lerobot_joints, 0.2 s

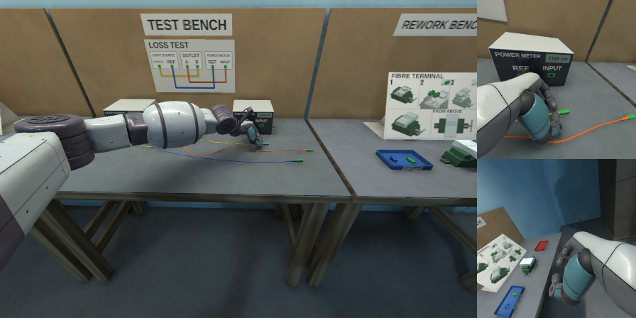R joints 148 78 -98 125 -133 75 -47, 759 -402 284, 70 33 -64, 43 -91 0, 9, tips 24 37 133, 26 79 135, 9 54 92. L joints 113 57 -85 85 -116 36 -98, 952 320 0, 25 -58 -77, -88 -46 6, 0, tips 24 -43 133, 27 -73 135, 8 -54 91. Torso joints 281. Base. Camera 254 43 447, 71 40 -58, 49 -87 0
{"right_j1.pos": 148.3, "right_j2.pos": 78.2, "right_j3.pos": -97.7, "right_j4.pos": 125.2, "right_j5.pos": -133.2, "right_j6.pos": 75.2, "right_j7.pos": -46.5, "right_grip.pos": 8, "right_thumb_x.pos": 23.8, "right_thumb_y.pos": 37.2, "right_thumb_z.pos": 133.5, "right_index_x.pos": 26.3, "right_index_y.pos": 79.1, "right_index_z.pos": 135.1, "right_middle_x.pos": 8.5, "right_middle_y.pos": 54.0, "right_middle_z.pos": 92.5, "left_j1.pos": 112.6, "left_j2.pos": 56.5, "left_j3.pos": -85.0, "left_j4.pos": 85.5, "left_j5.pos": -115.9, "left_j6.pos": 36.4, "left_j7.pos": -98.2, "left_grip.pos": 0, "left_thumb_x.pos": 24.2, "left_thumb_y.pos": -43.3, "left_thumb_z.pos": 132.6, "left_index_x.pos": 27.2, "left_index_y.pos": -72.9, "left_index_z.pos": 134.5, "left_middle_x.pos": 8.5, "left_middle_y.pos": -54.4, "left_middle_z.pos": 91.1, "t1.pos": 281.1, "forward.pos": 0.0, "left.pos": 0.0, "turn_left.pos": 0.0}

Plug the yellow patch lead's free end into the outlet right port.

{"right_j1.pos": 148.3, "right_j2.pos": 78.2, "right_j3.pos": -97.7, "right_j4.pos": 125.2, "right_j5.pos": -133.2, "right_j6.pos": 75.2, "right_j7.pos": -46.5, "right_grip.pos": 8, "right_thumb_x.pos": 23.9, "right_thumb_y.pos": 36.8, "right_thumb_z.pos": 133.5, "right_index_x.pos": 26.3, "right_index_y.pos": 79.1, "right_index_z.pos": 135.1, "right_middle_x.pos": 8.5, "right_middle_y.pos": 53.8, "right_middle_z.pos": 92.1, "left_j1.pos": 115.4, "left_j2.pos": 54.7, "left_j3.pos": -86.0, "left_j4.pos": 83.4, "left_j5.pos": -110.9, "left_j6.pos": 43.7, "left_j7.pos": -103.0, "left_grip.pos": 0, "left_thumb_x.pos": 25.1, "left_thumb_y.pos": -48.5, "left_thumb_z.pos": 130.1, "left_index_x.pos": 27.7, "left_index_y.pos": -67.7, "left_index_z.pos": 132.0, "left_middle_x.pos": 8.5, "left_middle_y.pos": -54.4, "left_middle_z.pos": 87.1, "t1.pos": 281.2, "forward.pos": -0.1, "left.pos": 0.1, "turn_left.pos": 0.0}
